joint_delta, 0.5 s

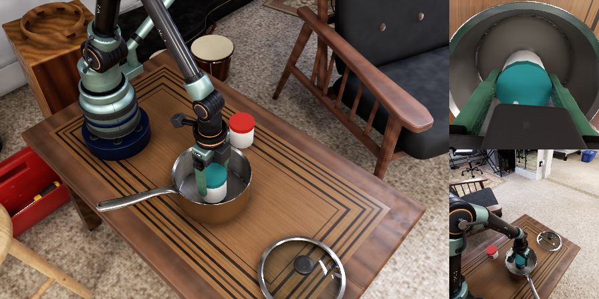R joints -7 17 129 33 0, 325 38 63, 1 0 -100, 11 -99 0, 65. Camera 752 -361 836, -46 47 -75, 72 69 -1

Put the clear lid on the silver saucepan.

R500519499481500515
